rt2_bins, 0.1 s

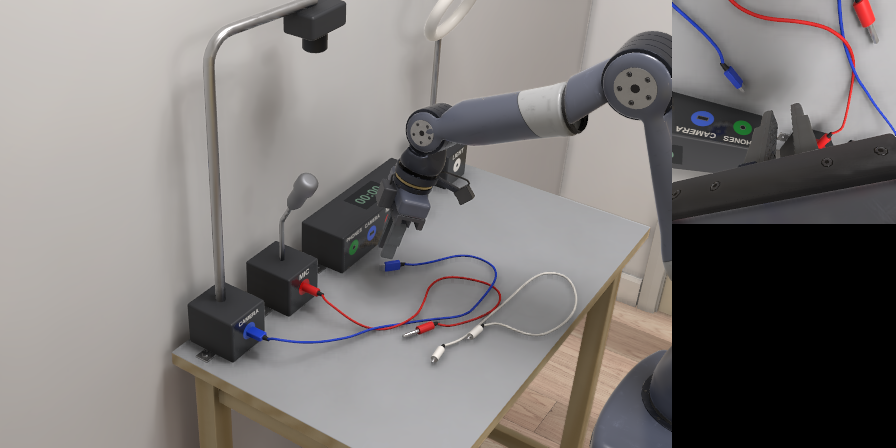R 575 77 91, 21 18 -96, -67 74 0, 19. Base. Camera -120 1221 996, 48 -69 -54, -81 -58 2

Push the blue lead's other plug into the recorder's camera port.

0 133 117 123 128 129 138 212 128 128 128
